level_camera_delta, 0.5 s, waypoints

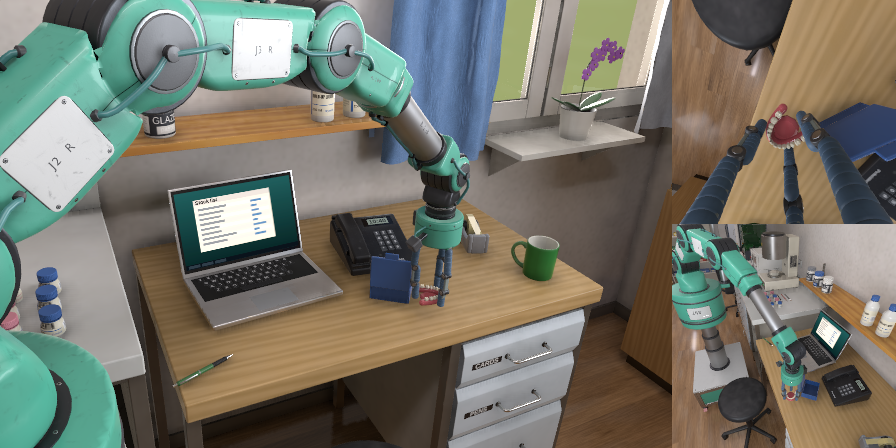R 236 728 1146, 1 100 0, -100 1 0, 54. Camera 799, 1 44 90, 100 -3 0

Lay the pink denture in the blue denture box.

R534497570500567500498
